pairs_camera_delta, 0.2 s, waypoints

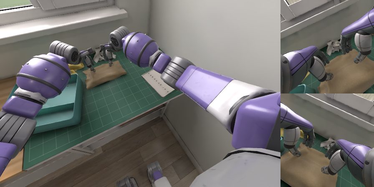R -191 -192 641, -20 60 77, -54 -73 42, 35, tips 15 22 124, 21 72 126, 4 72 125, -13 72 122. L -276 -154 617, 16 43 89, 41 79 -46, 35, tips 15 -22 124, 21 -72 125, 4 -72 125, -12 -72 122. Base. Head -23 56. Camera 500, 0 -55 -83

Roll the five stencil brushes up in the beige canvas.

R: position x=-1 y=+5 z=+13 rotation rx=+0.0 ry=-0.3 rz=-0.4 grip=+1 thumb thumb_x=+0 thumb_y=-1 thumb_z=+0 index index_x=+0 index_y=+0 index_z=+0 middle middle_x=+0 middle_y=+0 middle_z=+0 ring ring_x=+0 ring_y=-1 ring_z=+0 | L: position x=-1 y=+6 z=+13 rotation rx=+0.1 ry=-0.3 rz=-0.4 thumb thumb_x=+0 thumb_y=+0 thumb_z=+0 index index_x=+0 index_y=-1 index_z=+0 middle middle_x=+0 middle_y=-1 middle_z=+0 ring ring_x=+0 ring_y=+0 ring_z=+0 | base forward=+0 left=+0 turn_left=+0.0
